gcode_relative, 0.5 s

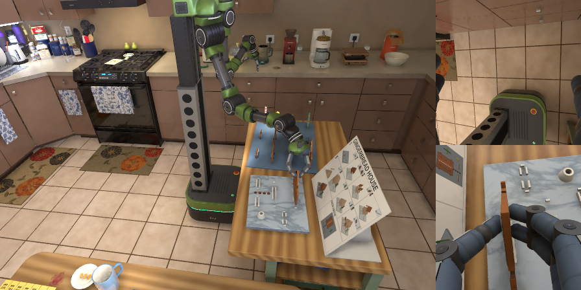R 527 -738 140, -5 -74 -67, -100 3 4, 2, tips 0 -12 145, 12 8 146, -12 8 146. L 230 545 159, -28 35 -89, 93 -13 -35, 126, tips 0 75 145, 12 -74 147, -12 -74 147. Base. Camera 388 -1669 942, -17 80 -57, 98 17 -6

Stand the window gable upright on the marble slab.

T1 G91 G1 X0.3 Y0.4 Z-11.0 A0.0 B0.0 C0.0 S0.0
